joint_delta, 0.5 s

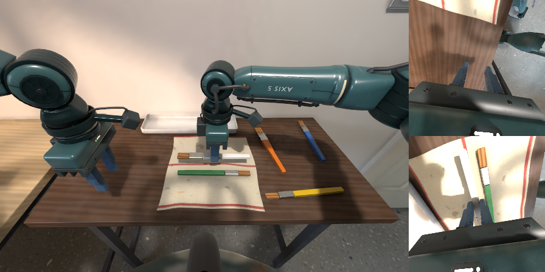R joints 98 20 -95 97 -83 87 -12, 432 -27 47, -1 0 -100, -100 1 1, 15. L joints -37 131 46 131 115 -71 -27, 328 204 94, 0 0 -100, -100 2 0, 38. Torso joints 256. Base. Head 0 41. Camera 114 0 392, 75 0 -66, 0 -100 0

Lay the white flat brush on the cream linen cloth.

R488499491501487490501485 B500500500 E500500
